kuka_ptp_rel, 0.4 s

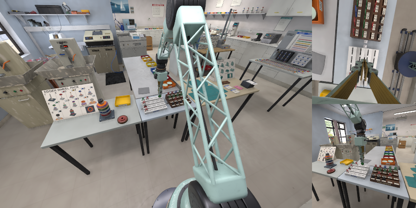R joints 10 46 87 1 47 79, 888 -151 172, 0 1 -100, -100 0 0, 2. Torso joints 148. Camera 60 182 786, 72 -25 -65, -33 -94 0

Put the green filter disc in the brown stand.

PTP_REL {A1 6.10, A2 0.90, A3 -0.27, A4 -0.03, A5 -0.63, A6 -6.09}
GRIP(0.0)
